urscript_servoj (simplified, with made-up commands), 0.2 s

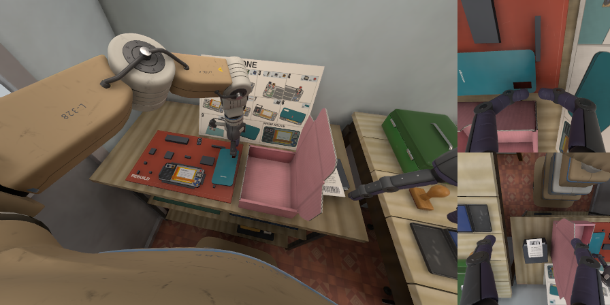R joints 147 39 -107 138 -70 43 100, 254 -241 276, 0 0 -100, 0 100 0, 126, tips 0 -74 146, 0 74 147. L joints 95 -6 -124 50 -60 26 -25, 484 89 32, 0 -8 -100, 100 5 0, 13, tips 0 15 130, 0 -15 131. Torso joints 484. Base. Camera 94 17 544, 57 15 -80, 25 -97 0
right: servoj([2.5727, 0.6805, -1.8622, 2.4018, -1.2264, 0.7528, 1.7427])
right: rq_move(0)
right: set_thumb([0.000, -0.074, 0.146])
right: set_index([0.000, 0.074, 0.147])
left: servoj([1.6568, -0.1086, -2.1568, 0.8738, -1.0556, 0.4501, -0.4295])
left: rq_move(228)
left: set_thumb([0.000, 0.015, 0.130])
left: set_index([0.000, -0.015, 0.131])
set_torso([0.484])
set_base([0.000, 0.000, 0.0000])

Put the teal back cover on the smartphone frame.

left: servoj([1.6583, -0.1032, -2.1528, 0.8827, -1.0564, 0.4445, -0.4268])
left: rq_move(229)
left: set_index([0.000, -0.014, 0.130])
set_base([0.000, 0.000, -0.0001])
